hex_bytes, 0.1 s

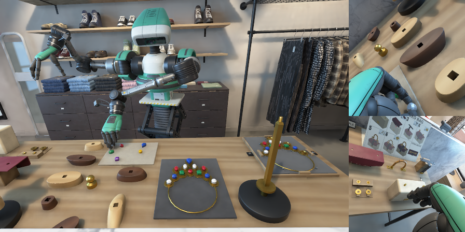R -614 110 845, 0 100 0, -61 0 -79, 96, tips 15 -12 123, 21 106 124, 4 106 125, -13 107 122, -28 104 102. L -296 400 657, 0 100 0, 13 0 99, 3, tips 15 -34 124, 15 -61 126, 6 -44 68, -9 -40 59, -21 -40 54. Base. Camera 421, -1 38 93, 100 3 0

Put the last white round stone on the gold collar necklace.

8008008008008008000008008008008008008008008008008008008008008008007FF8037A6800800800FFF8008008008008008008008008008027F97EF800800800800800800
